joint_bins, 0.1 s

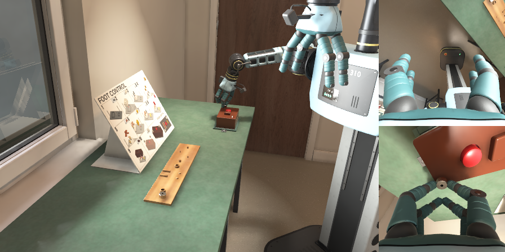R joints 91 142 -103 116 -108 65 129, 160 -638 82, 14 -26 -95, 87 49 0, 16, tips 18 -16 131, 19 16 131, -19 7 128, -19 -6 127. L joints 149 25 -127 70 -40 104 -57, 468 186 452, 0 0 -100, 0 -100 0, 112, tips 19 66 131, 19 -66 131, -19 -66 131, -19 66 131. Torso joints 576. Base. Camera 1004 686 617, -41 -82 -39, -90 44 2

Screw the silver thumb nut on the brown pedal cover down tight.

130 126 130 129 126 137 148 6 128 125 129 128 132 130 128 129 128 128 127 128 128 127 128 125 128 130 127 255 128 128 128 128 128 128 128 128 128 128 128 128 125 128 128 128
